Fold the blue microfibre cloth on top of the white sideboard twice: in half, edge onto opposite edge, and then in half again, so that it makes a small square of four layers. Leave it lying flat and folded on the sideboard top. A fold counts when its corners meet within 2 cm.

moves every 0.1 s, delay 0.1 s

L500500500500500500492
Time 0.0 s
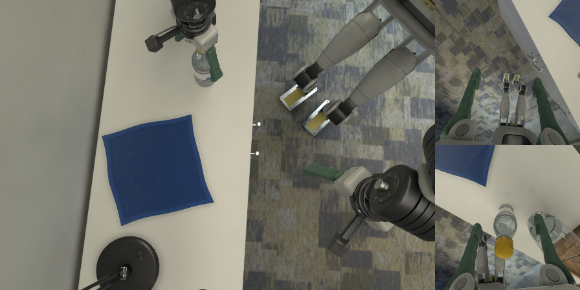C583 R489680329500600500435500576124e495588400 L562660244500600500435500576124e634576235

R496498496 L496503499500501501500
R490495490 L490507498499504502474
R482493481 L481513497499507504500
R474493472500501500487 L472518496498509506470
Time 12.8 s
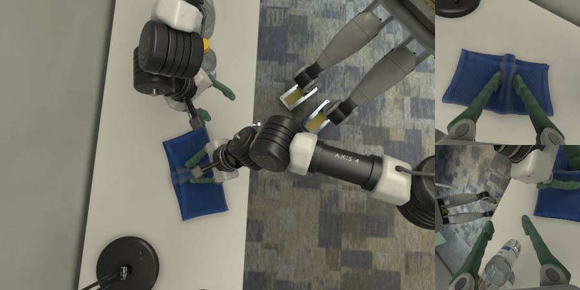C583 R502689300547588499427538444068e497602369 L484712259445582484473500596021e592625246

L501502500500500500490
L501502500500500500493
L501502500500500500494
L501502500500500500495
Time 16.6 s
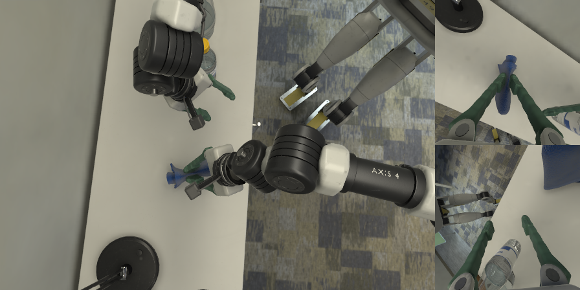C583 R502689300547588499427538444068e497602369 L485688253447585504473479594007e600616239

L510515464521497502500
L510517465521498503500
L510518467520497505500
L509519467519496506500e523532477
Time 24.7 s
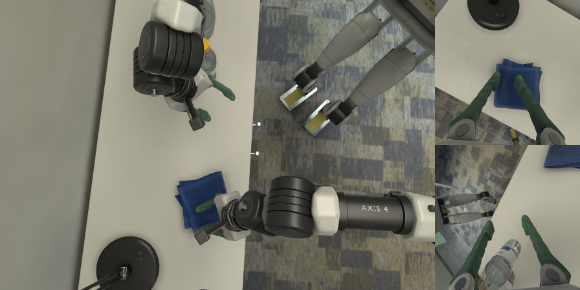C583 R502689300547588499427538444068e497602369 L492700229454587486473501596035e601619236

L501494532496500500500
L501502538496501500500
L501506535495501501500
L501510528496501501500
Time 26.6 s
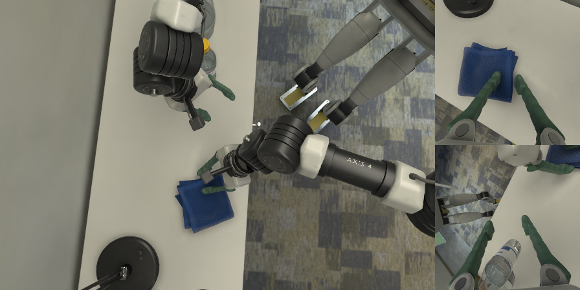C583 R502689300547588499427538444068e497602369 L492710252451584477473510596035e595623242

hold
hold
L500501500
L500501500501500500494
L501501498
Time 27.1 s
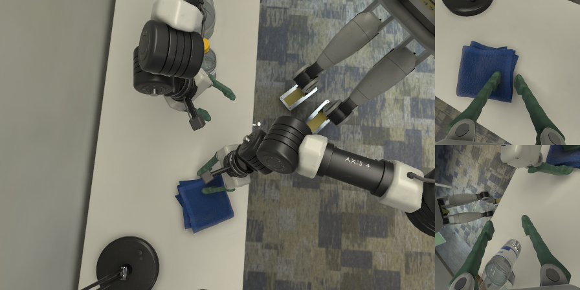C583 R502689300547588499427538444068e497602369 L492712252451584477473511596035e595623243

L501501496500500500490
L501501496500500500490
L501501497500500500490
L501501496
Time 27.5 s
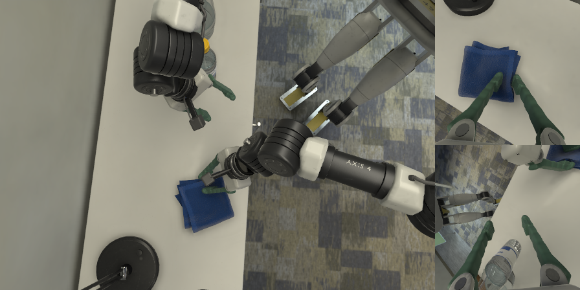C583 R502689300547588499427538444068e497602369 L493712250451584477473510596023e595623242

L501500496500500500492
L501500496
L501501496
L501501496
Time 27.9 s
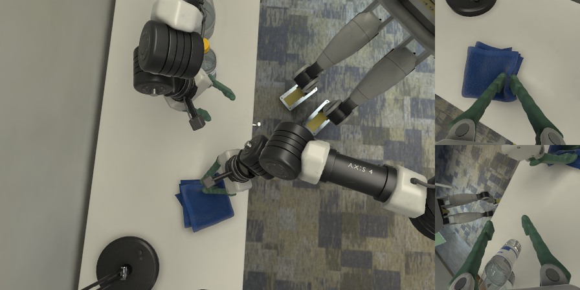C583 R502689300547588499427538444068e497602369 L493711249451584477473510596008e596623241

L501501496
hold
L500501498
hold
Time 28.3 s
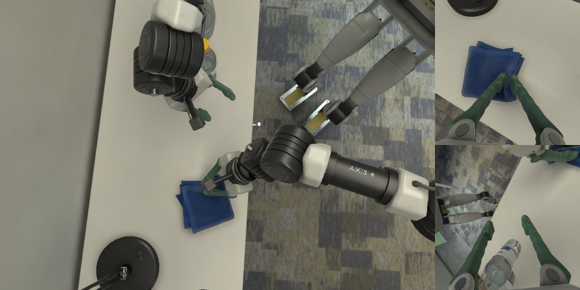C583 R502689300547588499427538444068e497602369 L494712247451584477473510596008e597623240

hold
hold
L500494500501500499500
L500487500502500498500
L500478496503500498500
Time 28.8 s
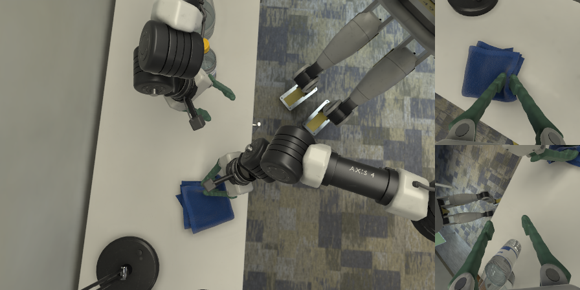C583 R502689300547588499427538444068e497602369 L494710247452585478473510596008e597622240

L502472491504500498500e507482497
L504468484505500499500e513481491
L507468478506500500500e518484485
L509474471507499501500e521489481
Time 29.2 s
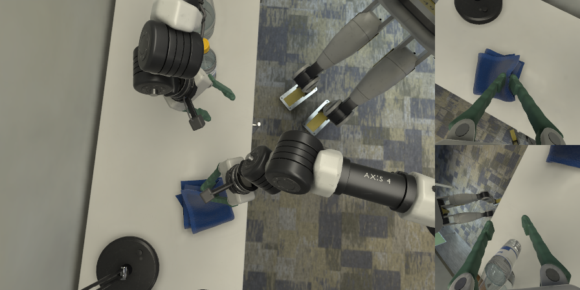C583 R502689300547588499427538444068e497602369 L495698242454587483473504596008e602615236

L509479466507499502500
L510486464507499502500
L511490463508499503500
L511499462509499504500
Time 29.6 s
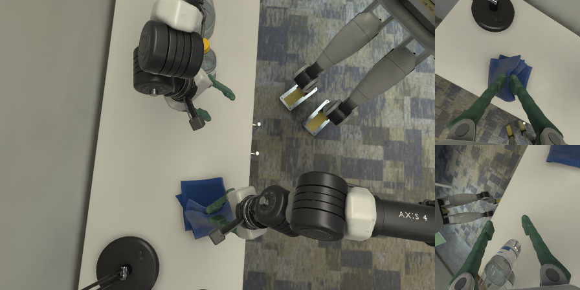C583 R502689300547588499427538444068e497602369 L499690230452587491472494596008e609613230

L511505461509499504495
L510510464509499504500
L509514469508499504500e517514484
L507516475506500504500
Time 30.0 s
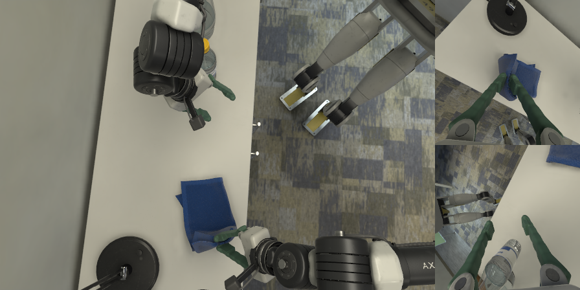C583 R502689300547588499427538444068e497602369 L504692212446584503471478593005e620621219

L506515481504500503500
L504513487503500502500
L502509491502500502500
L501505496
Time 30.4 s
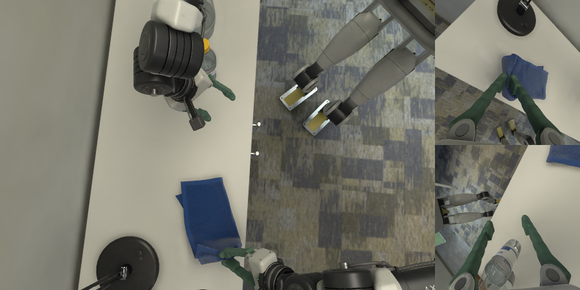C583 R502689300547588499427538444068e497602369 L506697204443582508472472592005e623625216

L501502499
hold
hold
hold
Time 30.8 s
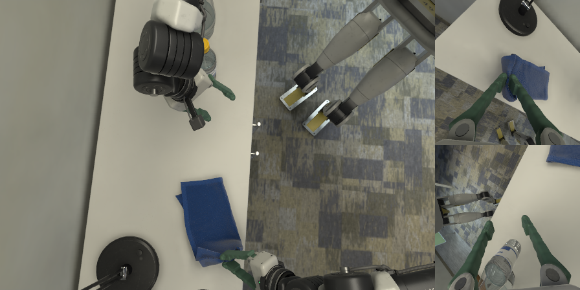C583 R502689300547588499427538444068e497602369 L506699203442581508472471591005e623626216

hold
hold
hold
hold
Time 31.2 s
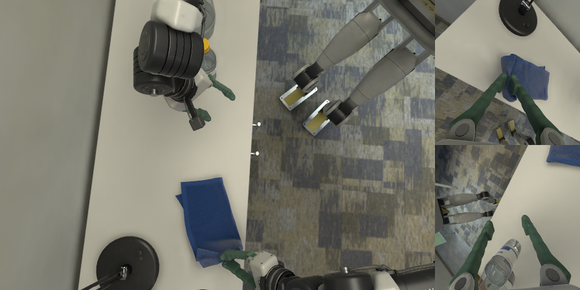C583 R502689300547588499427538444068e497602369 L506699203442581508472471591005e623626216

hold
hold
hold
hold
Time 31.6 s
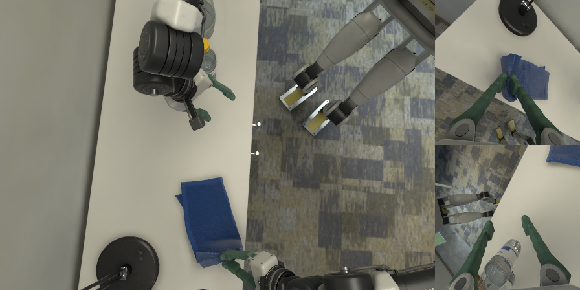C583 R502689300547588499427538444068e497602369 L506699203442581508472471592005e623626216

hold
hold
hold
R495500490499502501492
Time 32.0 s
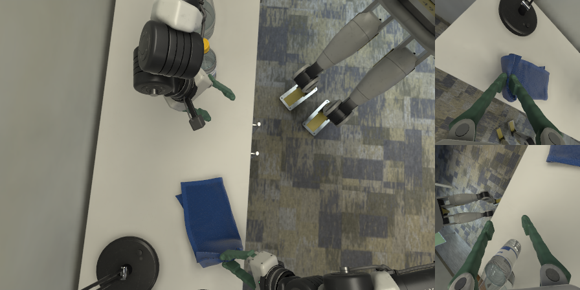C583 R502689300547588499427538444068e497602369 L506699203442581508472471592005e623626216

R490500478497504503477
R484502464495506506500e506504485
R479503453493507508464e509505480
R475504446491509508500
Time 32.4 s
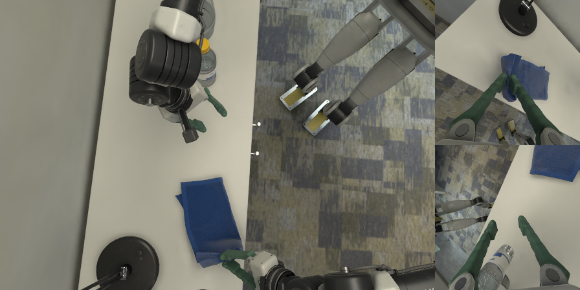C583 R497690289541591491421530447045e499603364 L506699203442581508472471592005e623626216

R473507443490509508473
R472513442489509508500
R473519443488509507486
R474523445487509506500
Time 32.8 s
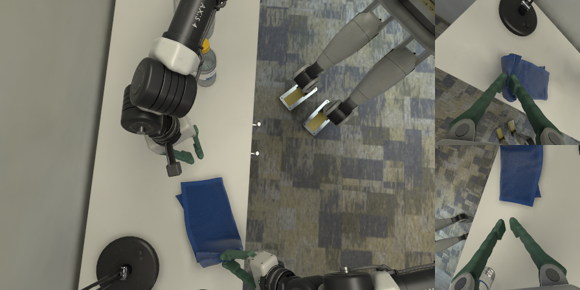C583 R484695262528592471411513455004e505614349 L506699203442581508472471592005e623626216

R475524448486508504495
R478523456487508502500
R481522466488508501500
R485518475490506501500
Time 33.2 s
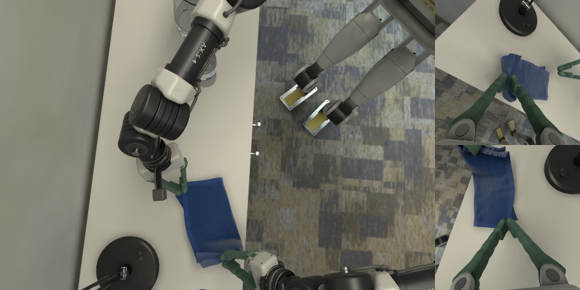C583 R475705243521586453407503464000e509630340 L506699203442581508472471591005e623626216

R489514483493505501500
R494507490
R497503496498501500500
hold
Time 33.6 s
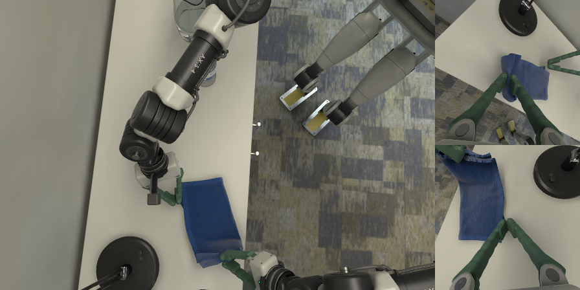C583 R473708238518583447405500468000e511635339 L506699203442581508472471592005e623626216

hold
hold
hold
hold
hold
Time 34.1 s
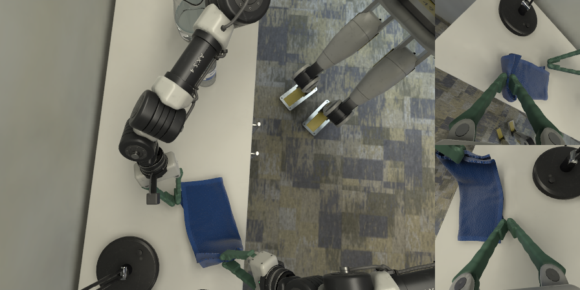C583 R472709238518582446405500468000e510635339 L506699203442581508472471591005e623626216

hold
R501506498
R502512496
R502514497
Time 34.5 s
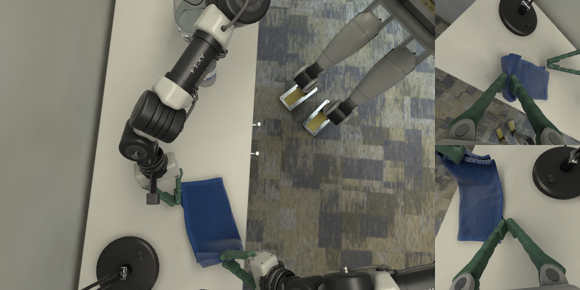C583 R473710238518582446405500468000e512637338 L506699203442581508472471592005e623626216

R501510498
R500506500
hold
R500502500
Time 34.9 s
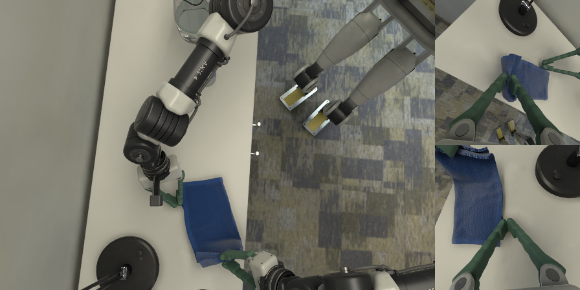C583 R473714237518582446405500468000e512639337 L506699203442581508472471592005e623626216

hold
hold
hold
hold
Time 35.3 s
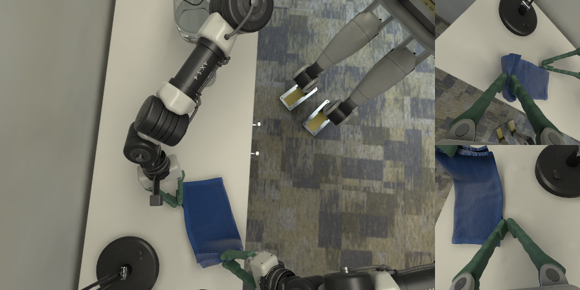C583 R473714237518582446405500468000e512639337 L507699203442581508472471592005e623626216

hold
hold
L500501497
L500502493
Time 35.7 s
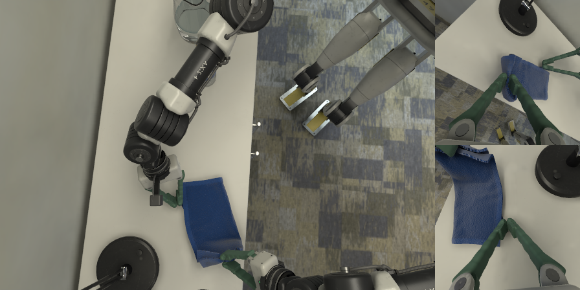C583 R473714237518582446405500468000e512639337 L507699203442581508472471592005e623626216

L501504489
L501505486
L501505485
L501504486
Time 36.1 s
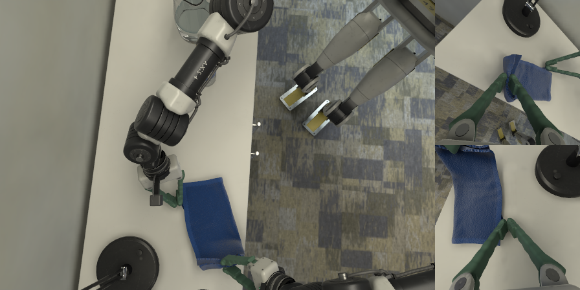C583 R473714237518582446405500468000e512639337 L507700199442581509472471591005e622627216

L501504490
L501503493
hold
hold
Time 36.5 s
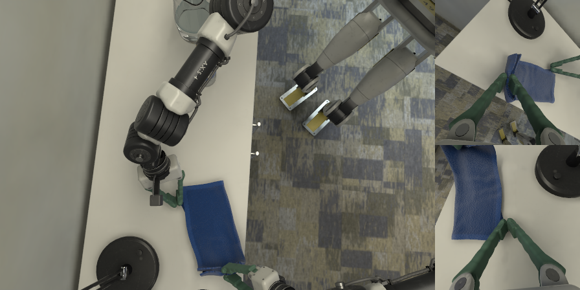C583 R473714237518582446405500468000e512639337 L507702194442581509472471591005e621628217

hold
hold
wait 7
L499501497
L499501494
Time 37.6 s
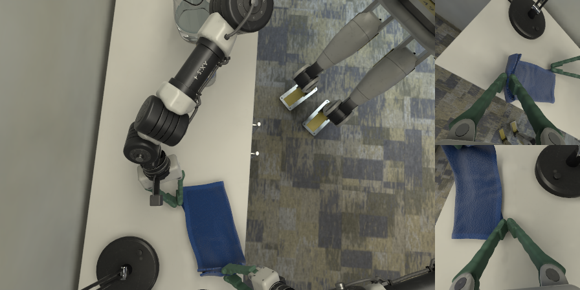C583 R473714237518582446405500468000e512639337 L507702194442581508472471591005e621628217

L500502492
L500501491
L499501492
L499501494
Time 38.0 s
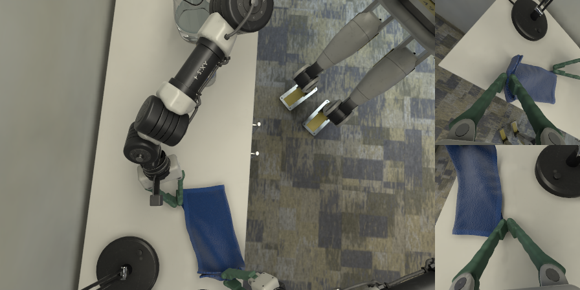C583 R473714237518582446405500468000e512639337 L507702190442581509472471591004e619629218

L500501497
hold
hold
hold
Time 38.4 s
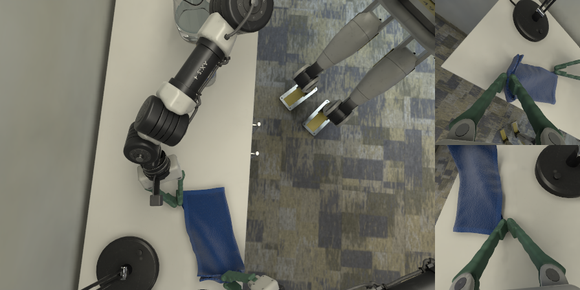C583 R473714237518582446405500468000e512639337 L507702190442581508472471591004e619629218

hold
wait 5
R498494501500501500500
R499487501501502500500
R511483500503503501500e491477508
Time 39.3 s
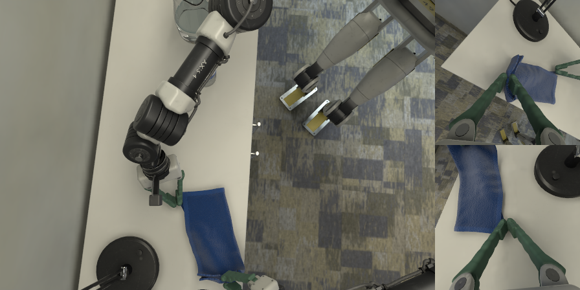C583 R472711237517583446405500470000e511637338 L507702190442581508472471591004e619629218

R527483498504502502500e490474511
R534486499505500502500e495478506
R538493499506499502500e500484501
R539499498506499501500e502488499
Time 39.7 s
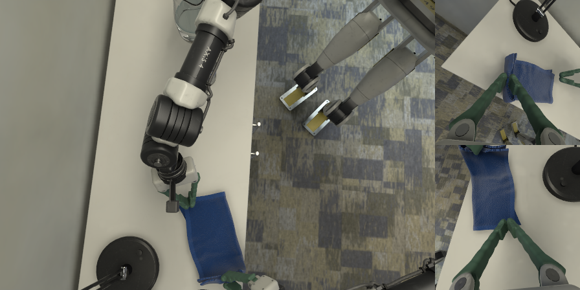C583 R486706237514587452404499471000e509628342 L507702190442581508472471591004e618629219

R539503498504499501500e501494502
R536506500503499500500e499498501
R532508500e498500501
R527513501501500500500 L500502501
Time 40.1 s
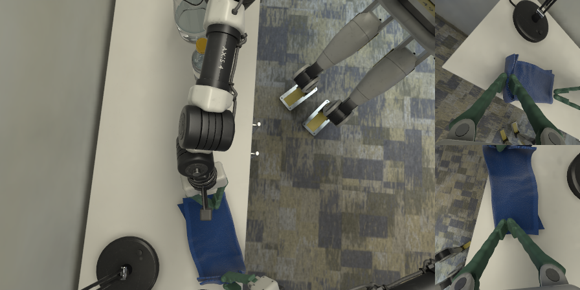C583 R502708236514589457405500470000e508626342 L507703190443581509472471591004e619629218

R517511499
R506511499
R496507499
R492504499
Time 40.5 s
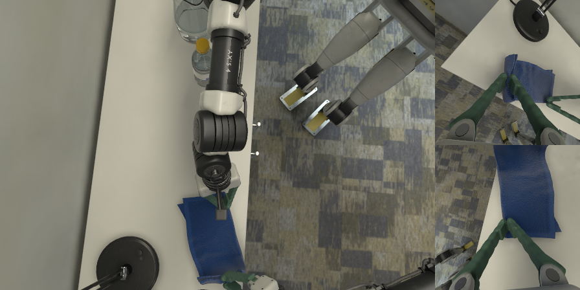C583 R505712236513589456404500470000e508628342 L507702190442581508472471591004e618629219

R493501499
R492500498
R492500497
R493500498
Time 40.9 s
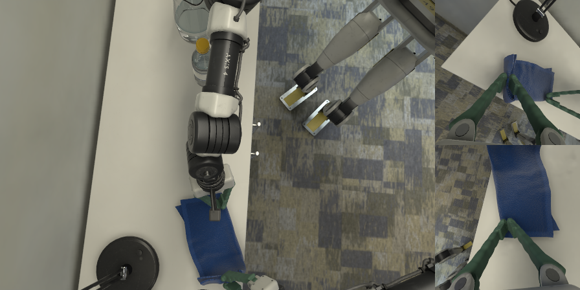C583 R502712235514589457405500470000e509629340 L507702190442581508472471591004e618629219

R494500498
R497500499
hold
hold
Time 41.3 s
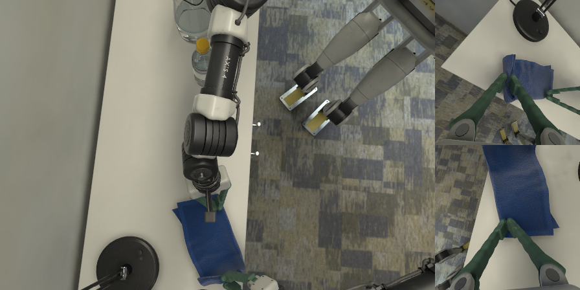C583 R501712235513589456405500470000e510629340 L507702190442581508472471591004e618629219

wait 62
R501501500
R503502501
R505502502
R507501502
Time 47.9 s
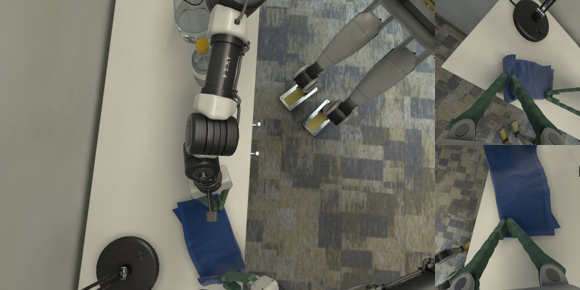C583 R501713235513589456405500470000e510629340 L507702190442581508472471591004e618629219

R509501502
R509500502
R507500502
R505500502
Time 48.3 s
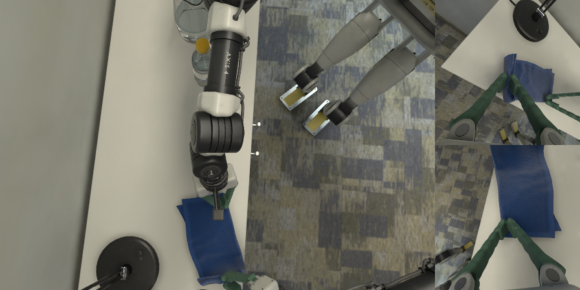C583 R505713236513589456405500470000e508629342 L507702190442581508472471591004e618629219

R503497501
R502493501
R500490500
R500491500
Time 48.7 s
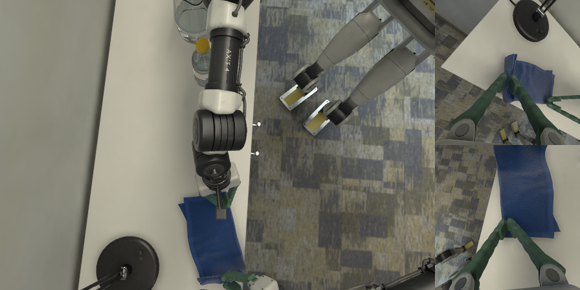C583 R506711236513589456405500470000e507628343 L507702190442581508472471591004e618629219

R500495500
R500498500
hold
hold
hold
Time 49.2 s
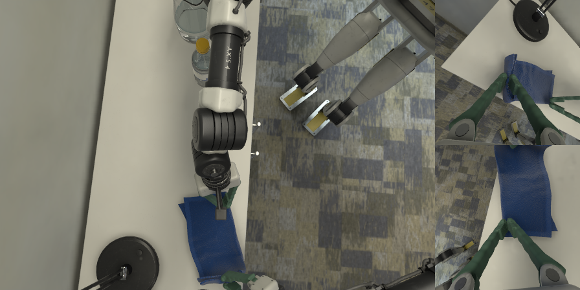C583 R506709236513589456405500470000e508627343 L507702190442581508472471591004e618629219

hold
hold
hold
hold
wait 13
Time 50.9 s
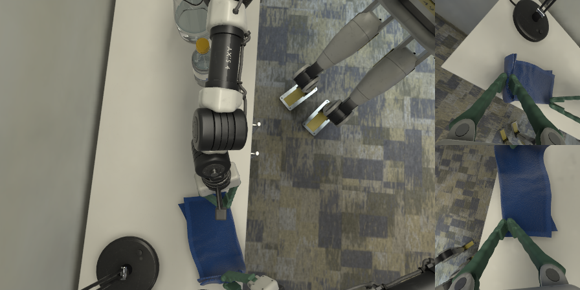C583 R506709236513589456405500470000e508627343 L507702190442581508472471591004e618629219

hold
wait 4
R495498500500498500510
R488497500499497499514
R480496499498495499500
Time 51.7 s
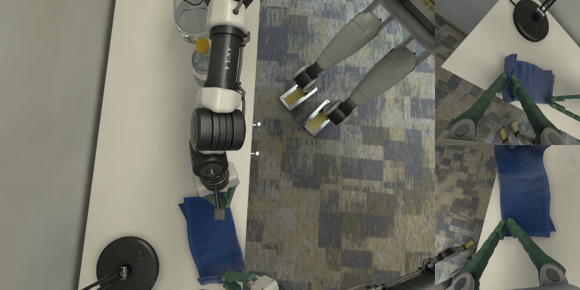C583 R504708236515589456405500468000e508627343 L507702190442581508472471591004e618629219

R474497499497493499523
R470499499496492499500
R470501499496493499500
R480501499498496499500e507503494
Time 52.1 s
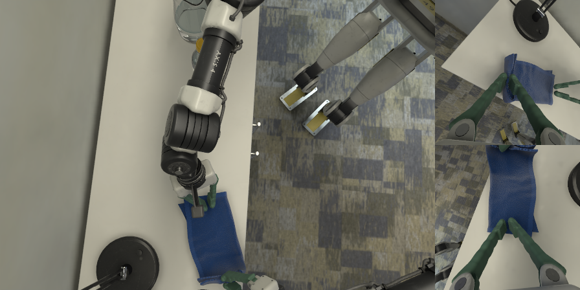C583 R493707236521586454409500459012e510628340 L507702190442581508472471591004e618629219

hold
R499500500500500500505
R492503500498499500500e499504500
R481508500497497499500e506516492
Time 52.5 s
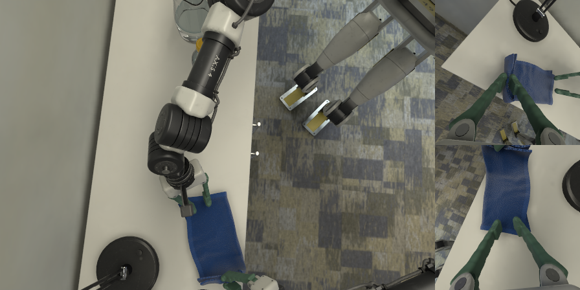C583 R488708236523585453410500456028e512630338 L507702190442581508472471591004e618629219

R478510499498496499500e512523487
R484508499498497499500e512524488
R491503499499498500500e507515494
R497501500499499500503e502506498
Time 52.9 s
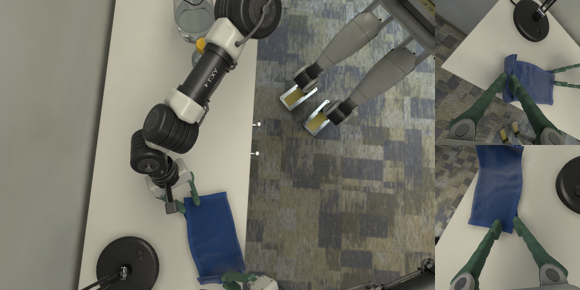C583 R481711236527584452412500452028e516637334 L507702189442581508472471591004e618629219

hold
R499500500
hold
hold
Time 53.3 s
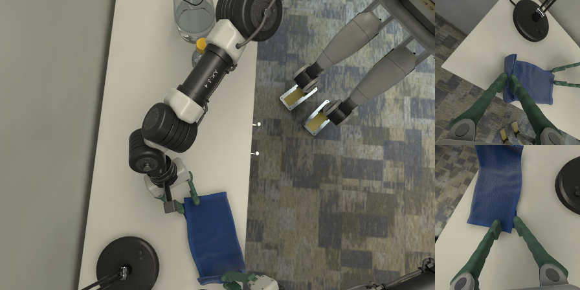C583 R481711236527583452413500451031e516639334 L507702190442581508472471591004e618629219

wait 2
R500501500
R500503500
R500504500
R500504499
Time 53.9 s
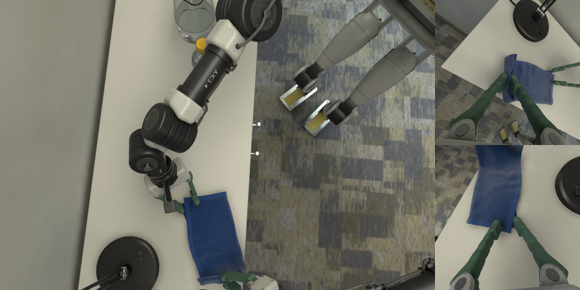C583 R481712236527583452413500451031e516640334 L507702190442581508472471591004e618629219

R500503499
R500503500
hold
hold
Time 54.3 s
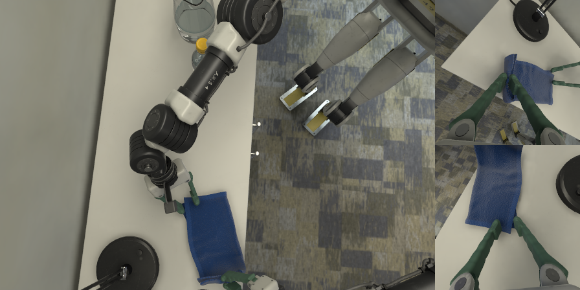C583 R481713235527584452413500451031e517641333 L507702190442581508472471591004e618629219

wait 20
R500501499500500500496
R499501499500500500492
R498501499
R498501499500500500490e500501499
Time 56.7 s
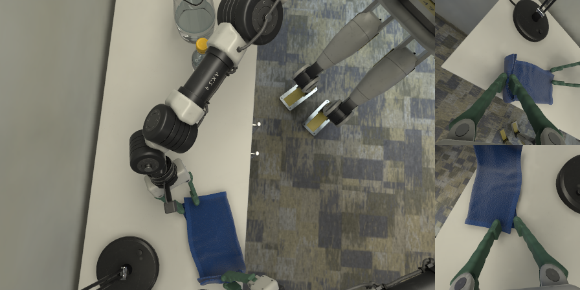C583 R481713235527583452413500451031e517641333 L507702190442581508472471591004e618629219

R499501498e499501501
R498501499500500500496e499502501
R498501499e499502501
R498501499500500500496e499502501
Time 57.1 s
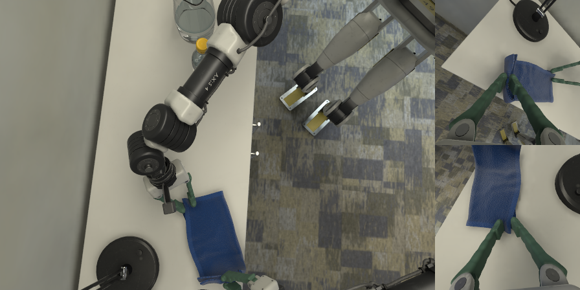C583 R480713235527584452413500451017e517642333 L507702190442581508472471591004e618629219

R498501499e500503500
R498501499e500504500
hold
hold
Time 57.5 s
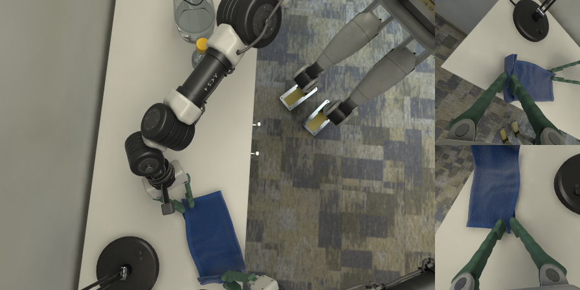C583 R479713235527584452413500451013e517644334 L507702190442581508472471591004e618629219

hold
hold
hold
hold
hold
